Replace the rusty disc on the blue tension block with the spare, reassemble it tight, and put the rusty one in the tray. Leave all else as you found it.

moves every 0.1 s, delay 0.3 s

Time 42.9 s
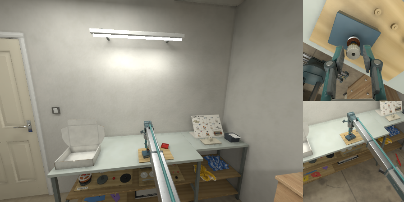C511 R492665513500600500575500566034e496611488

R500500500500504500500
hold
hold
hold
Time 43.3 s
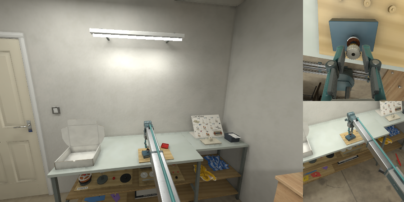C511 R492665513500600500592500539026e496611488

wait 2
R500500500500479500500
R500500500500457500500
R500500500500441500500
R500500500500436500500
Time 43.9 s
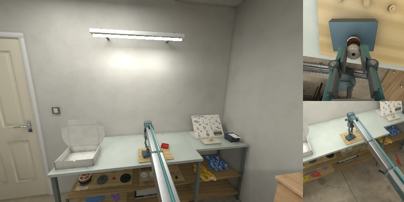C511 R491665513500600500593500538024e496611488

R500500500500435500500
R500500500500435500500
R500500500500435500500
R500500500500435500500
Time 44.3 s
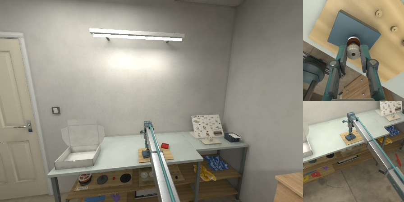C511 R491665513500600500557500583024e496611488

R500500500500435500500
R500500500500435500500
R500500500500435500500
R500500500500435500500
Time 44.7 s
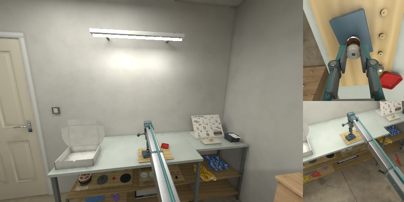C511 R491665513500600500482500598024e496611488

R500500500500435500500
R500500500500435500500
R500499500500435500500
R500499500500435500500
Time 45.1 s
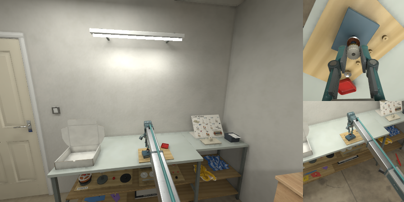C511 R491665513500600500418500558024e496611488

R500499500500435500500
R500499500500435500500
R500499500500435500500
R500498500500435500500
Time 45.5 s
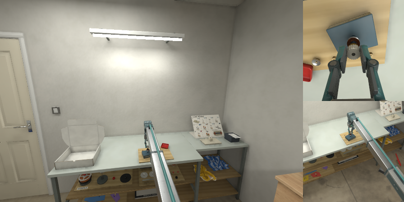C511 R491664513500600500401500484024e496611488

R500498500500435500500
R500498500500435500500
R500499500500435500500
R500500500500438500500
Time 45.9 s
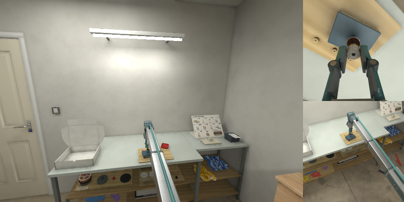C511 R491664513500600500441500419024e496611488

R500500500500451500500
R500499500501467500500
R500500500501483500500
hold
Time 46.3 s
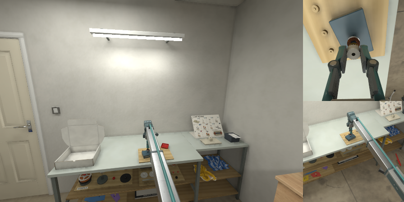C511 R492664513500600500514500401024e496610488

R500500500
hold
hold
R500499500
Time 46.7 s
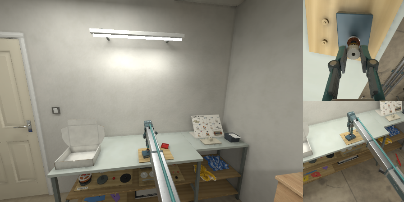C511 R492664513500600501542501409024e496610488

R500498500
R500494500
R499491499
R497490496
R493492491
R488499485
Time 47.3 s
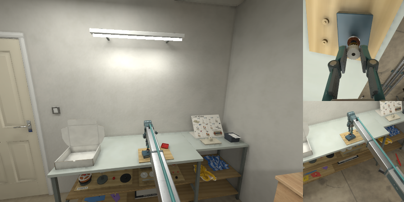C511 R492663513500600501542501409024e496610488

R485506481
R486516482
R489524486
R493530491
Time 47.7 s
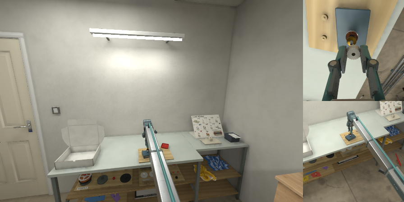C511 R489660510500600501542501409024e494607485

R496532496
R498529499
R499523500
R500517500
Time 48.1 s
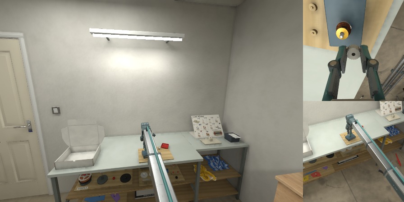C511 R485667505500600501542501409024e490614480

R500512500
R500507500
R500503500500500500510
R500501500500500500507
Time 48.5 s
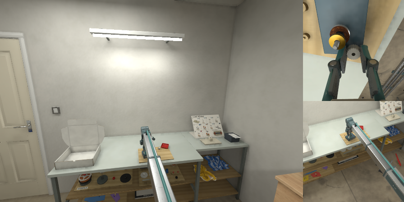C511 R485676505500600501542501409024e490622480

hold
hold
hold
hold
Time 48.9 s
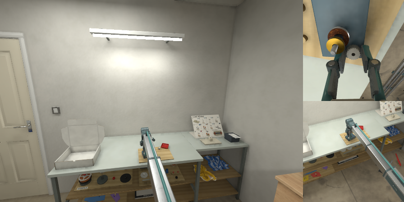C511 R485678505500600500542500409031e490623480

R500497500
R500494500
R500489500
R500484500
R500478500
R501472500
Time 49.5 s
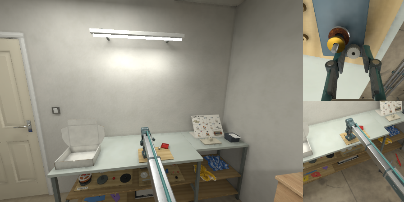C511 R485677505500600501542501409031e490623480

R504469504
R507469509
R512474515
R515483518
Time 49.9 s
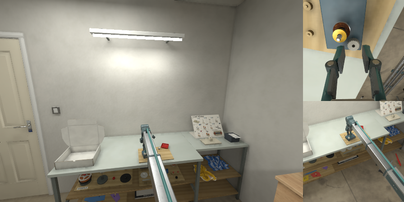C511 R485669505500600501542501409031e490616480

R515493518
R512503515
R507512509
R503516504
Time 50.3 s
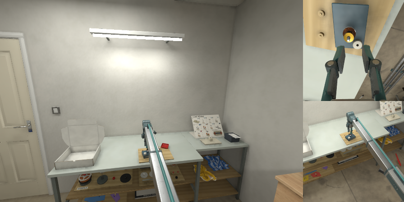C511 R489661510500600501542500409031e493608484

R501515501
R500512500
R500508500
hold
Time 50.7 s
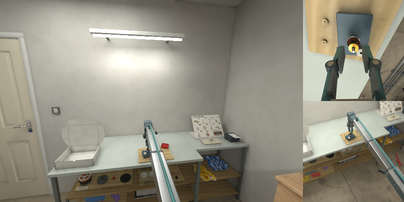C511 R491664513500600500542500409031e496610488

R500502500
hold
hold
hold
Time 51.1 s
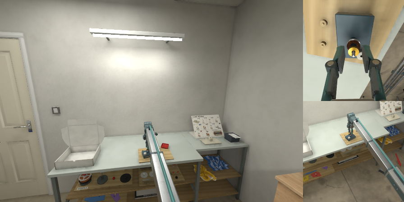C511 R492667513500600501542500409031e496613488

R500500500500500500483
hold
hold
hold
hold
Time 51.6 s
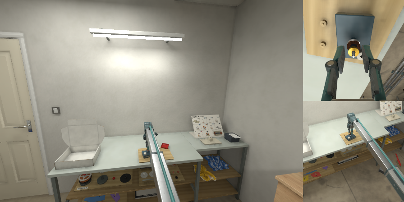C511 R492667513500600501542500409029e496613488

hold
R500499500500500500492
R500498500
R500496500
R500494500
R500491500
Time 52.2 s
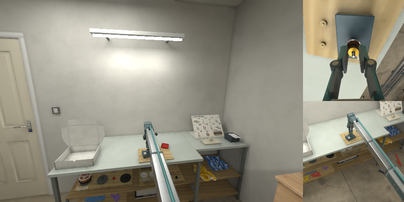C511 R492667513500600501542500409019e496613488

R500488500
R500486500
R504488503
R508491506
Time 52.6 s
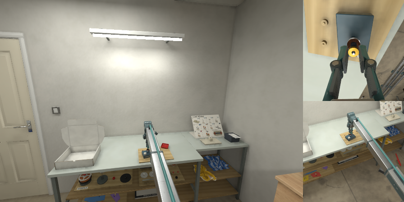C511 R492665513500600501542501409019e496612488

R515498510
R518506513
R518516513
R515525511
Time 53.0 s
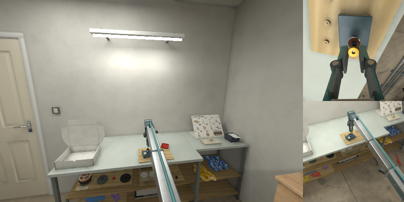C511 R493661514500600500542500409019e497608489

R510530506
R504532502
R501528500
R500523500500500500500
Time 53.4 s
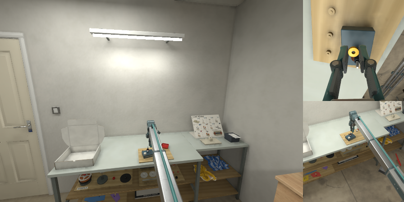C511 R499667518500600500542500409019e502612493

R500517500
R500511500
R500506500
R500503500500500500510
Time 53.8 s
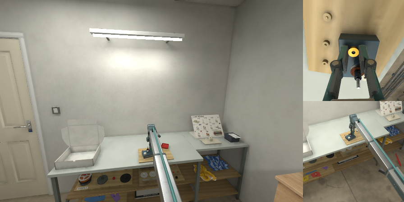C511 R500676518500600500542500409019e503621493

hold
hold
hold
hold
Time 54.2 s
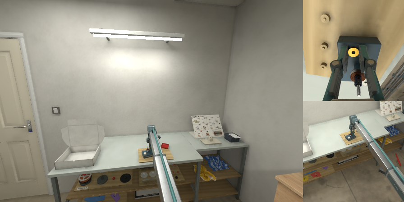C511 R500678518500600500542500409019e503623493

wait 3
R500498500
R500495500
R500489500
R500483500
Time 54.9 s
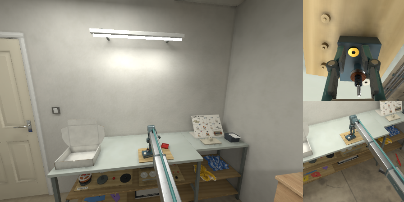C511 R500678518500600500542500409029e503623494

R500476500
R499470500500500500496
R496467497
R491467494
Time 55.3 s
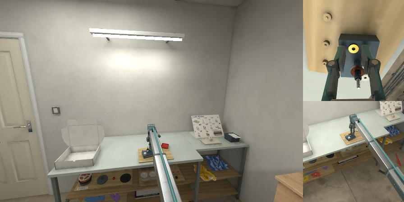C511 R500674518500600500542500409029e503621494

R485472490
R481480487
R482494488
R486505490
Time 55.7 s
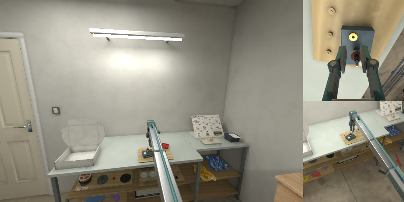C511 R498663517500600500542500409025e502611493

R491516494
R495520497
R498520499
R500517500
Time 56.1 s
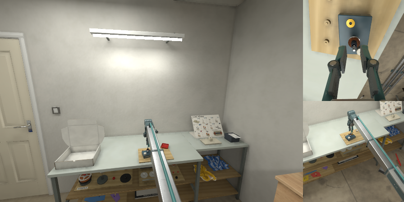C511 R492661513500600500542500409025e497607489

R500513500
R500508500
R500504500
R500502500
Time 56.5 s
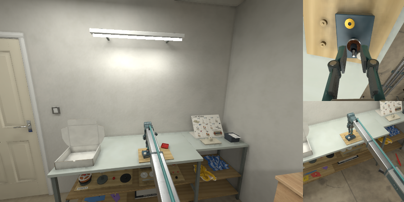C511 R491668513500600500542500409025e496613488

hold
hold
hold
R500500500500500500484
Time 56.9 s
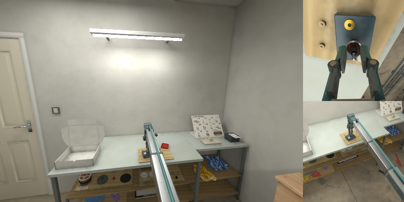C511 R491669513500600500542500409025e496615488

hold
hold
hold
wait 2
R500498500
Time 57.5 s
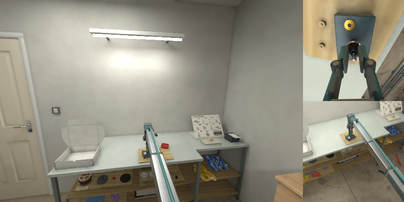C511 R491670513500600500542500409013e496615488

R500494500500500500495
R500489500
R500483500
R500479500
R500477500
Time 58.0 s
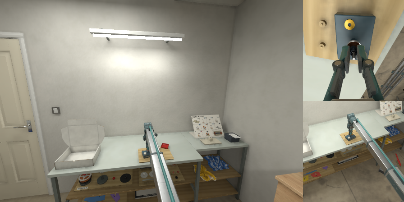C511 R491668513500600500542500409013e496615488

R503480499
R509485498
R517493497
R524502495
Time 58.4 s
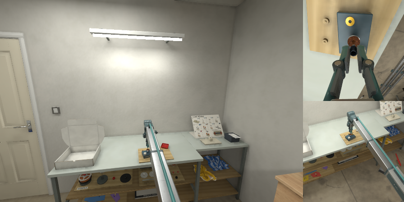C511 R491661513500600500542500409013e496609488

R526512495
R524521495
R517527497
R509531498
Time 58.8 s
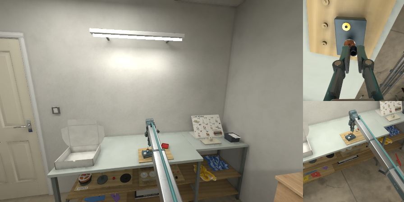C511 R497659512500600500542500409013e500606487

R503530499
R501527500
R500520500
R500514500
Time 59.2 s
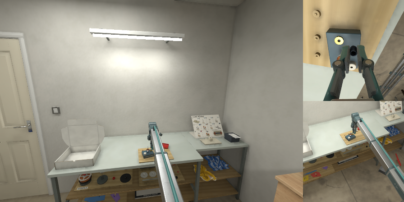C511 R503669511500600500542500409013e506613486

R500509500
R500505500
R500502500500500500510
hold
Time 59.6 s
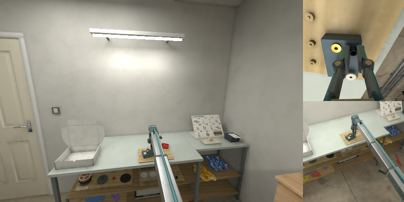C511 R503676510500600500542500409013e506620486

hold
hold
hold
hold
